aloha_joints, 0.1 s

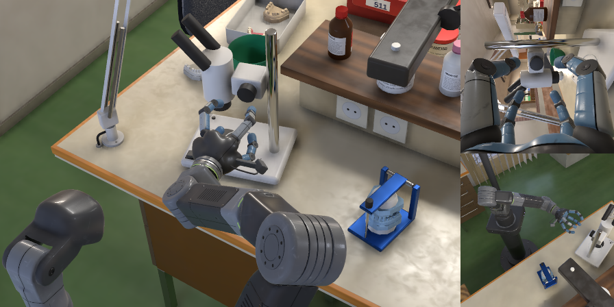R joints -94 -29 -88 132 40 -62 173, 572 -142 233, 86 -50 -10, 30 66 -69, 79, tips 0 -48 147, 48 0 147, 0 48 147, -48 0 147. Camera -576 15 1295, 70 -9 -70, -18 -98 -6
[-1.642, -0.499, -1.529, 2.300, 0.706, -1.074, 3.014, 0.53, 0.000, -0.048, 0.147, 0.048, 0.000, 0.147, 0.000, 0.048, 0.147, -0.048, 0.000, 0.147]

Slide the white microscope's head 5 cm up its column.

[-1.848, -0.638, -1.720, 2.233, 0.523, -1.206, 3.001, 0.53, 0.000, -0.047, 0.147, 0.048, 0.000, 0.147, 0.000, 0.048, 0.147, -0.048, 0.000, 0.147]
